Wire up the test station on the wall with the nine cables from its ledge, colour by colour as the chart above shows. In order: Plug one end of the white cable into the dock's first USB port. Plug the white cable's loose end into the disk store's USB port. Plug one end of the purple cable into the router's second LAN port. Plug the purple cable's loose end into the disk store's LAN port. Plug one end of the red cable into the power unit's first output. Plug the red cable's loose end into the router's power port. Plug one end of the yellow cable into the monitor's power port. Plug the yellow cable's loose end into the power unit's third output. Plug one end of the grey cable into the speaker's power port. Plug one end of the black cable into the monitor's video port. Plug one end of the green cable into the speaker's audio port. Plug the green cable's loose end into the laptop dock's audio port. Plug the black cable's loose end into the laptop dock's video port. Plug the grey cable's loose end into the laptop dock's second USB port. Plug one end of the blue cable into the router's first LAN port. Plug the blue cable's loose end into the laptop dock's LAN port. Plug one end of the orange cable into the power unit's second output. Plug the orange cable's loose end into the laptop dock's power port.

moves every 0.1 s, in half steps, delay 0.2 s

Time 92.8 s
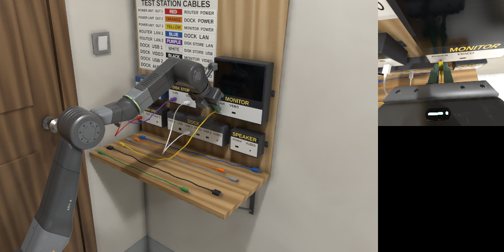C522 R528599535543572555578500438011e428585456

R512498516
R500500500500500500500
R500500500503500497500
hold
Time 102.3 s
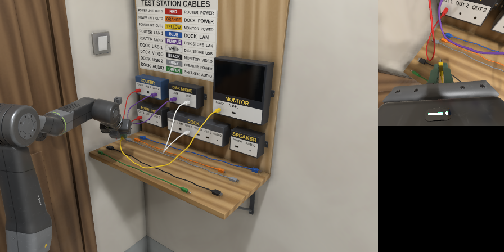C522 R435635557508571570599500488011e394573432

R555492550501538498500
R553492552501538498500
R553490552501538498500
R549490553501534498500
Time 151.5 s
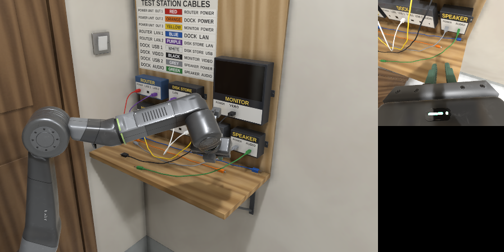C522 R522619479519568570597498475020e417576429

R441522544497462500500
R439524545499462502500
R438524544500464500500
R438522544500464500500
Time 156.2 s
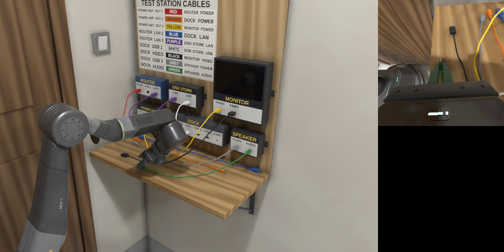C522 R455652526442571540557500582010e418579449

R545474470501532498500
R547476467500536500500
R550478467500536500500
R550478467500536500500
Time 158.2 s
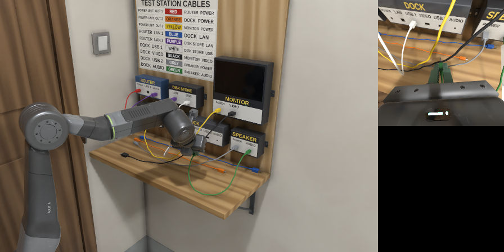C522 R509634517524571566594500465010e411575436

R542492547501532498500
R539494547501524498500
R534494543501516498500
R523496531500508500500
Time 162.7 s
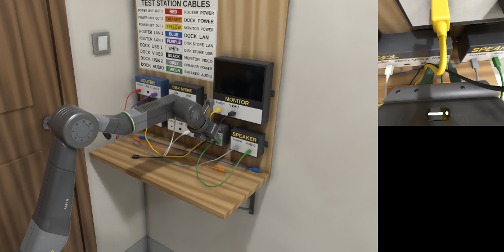C522 R526630536545570555578499438034e422581452

R445452429
R441458425500498500500
R441466425500490500500
R444478430499480502500
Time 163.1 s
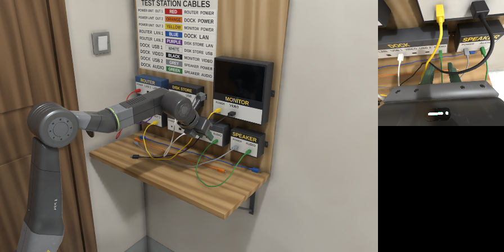C522 R515620522544570556579499438034e410576440

R449492437499472502500
R454500444500466500500
R455502448500462500500
R454504452500462500500
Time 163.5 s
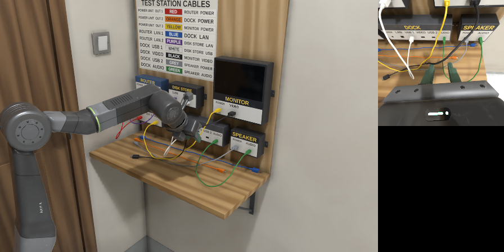C522 R505618510535570562587499452034e402573431

R454508465500462500500
R453516481499462502500
R452524503497462500500
R449530522497460500500
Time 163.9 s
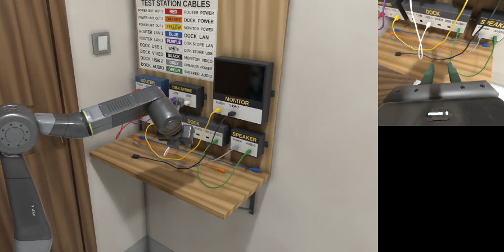C522 R495619501517570570598499478034e398573427

R447532528500460500500
R445534526500462500500
R439534521500462500500
R435534517499462502500
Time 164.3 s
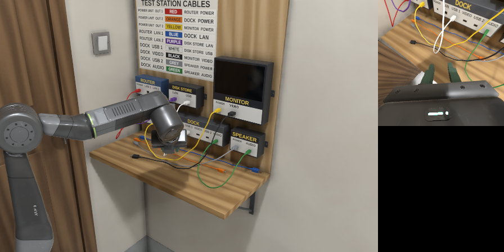C522 R483627506494570571599498510034e400573428

R436532516499462502500
R437532517500462500500
R441534523500462500500
R444534528500462500500
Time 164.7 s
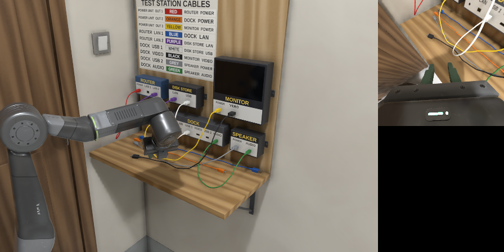C522 R471633510476571567594499535034e402573429

R448534532500462500500
R453532536500462500500
R461532545500462500500
R470532553500462500500
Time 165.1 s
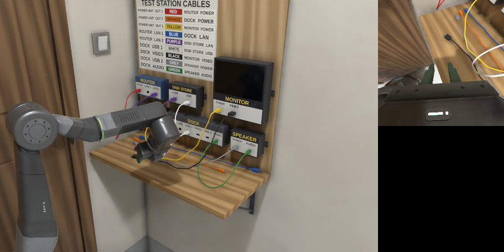C522 R458642517456571556578498563034e407574436

R479530564500462500500
R486528570500464500500
R490522576500466500500
R490512579500472500500
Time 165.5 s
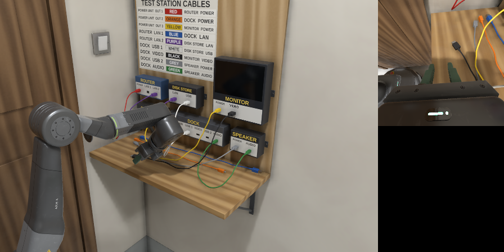C522 R453648529444571543560499580034e414577446

R487502573500482500500
R484496561500490500500
R484492537
R487494518
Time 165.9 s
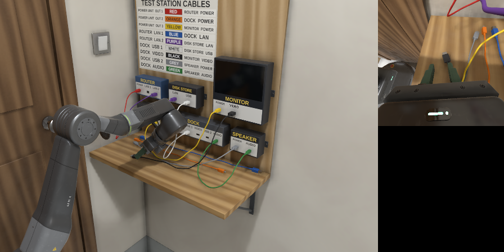C522 R451650545437571531544499590034e422585461

hold
R499498502
hold
hold
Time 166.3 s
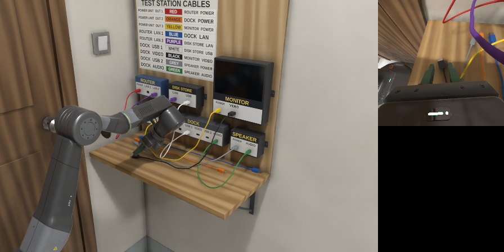C522 R449649549437571531543499590034e423586465

hold
R496502499500500500497
R493508502
R490514505499502502500
R490518505
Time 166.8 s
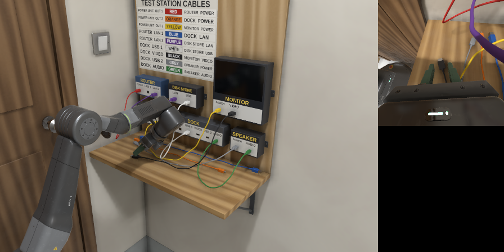C522 R449650549437571531543499590034e423586465

R489518504
R489514504
R493508502
R496504502
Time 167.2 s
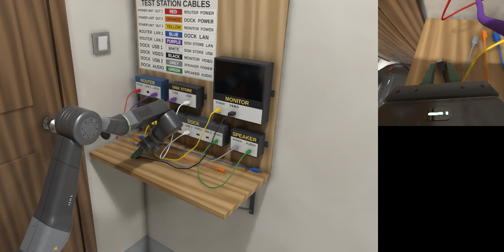C522 R447654551437571531544500590031e422586466

hold
hold
R500498497502500501469
hold
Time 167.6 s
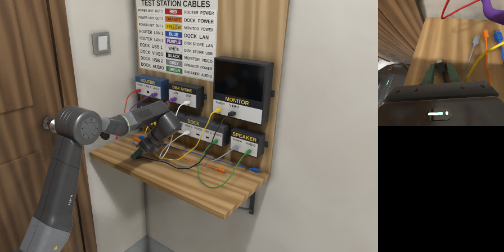C522 R446655551437571531544500590031e422587466

R498498499500500500500
hold
hold
hold
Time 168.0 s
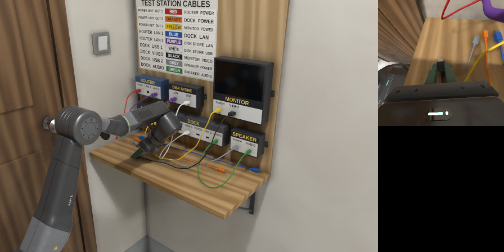C522 R446655551436570531544500590019e422587466

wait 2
R503490497500502500500
R505478494500506500500
R506470490500514500500
R506468484500522500500
R506476481500530500500
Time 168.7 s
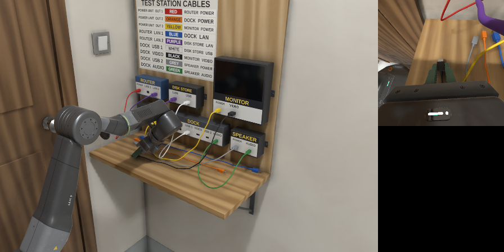C522 R447653551437570532546500589019e422586465

R503484479501536498500
R500488476501538498500
R498488475500538500500
R498490475500538500500
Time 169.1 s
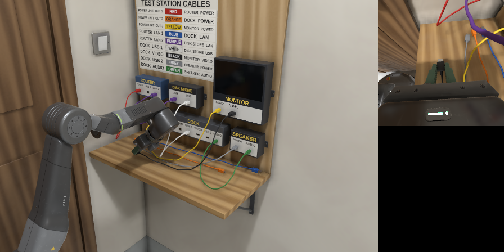C522 R448648546447570547567500575019e414579453

R498490475500538500500
R497488473498538499500
R498488472498538499500
R499488470500538500500
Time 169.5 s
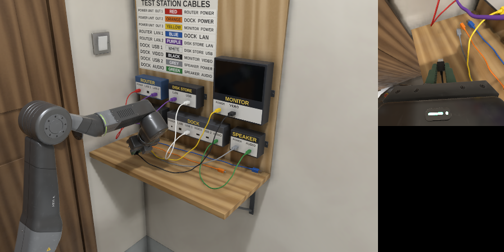C522 R448645541463570561585500553019e405575441

R503488469500540500500
R514486456500538500500
R526484440500538500500
R544480425500538500500
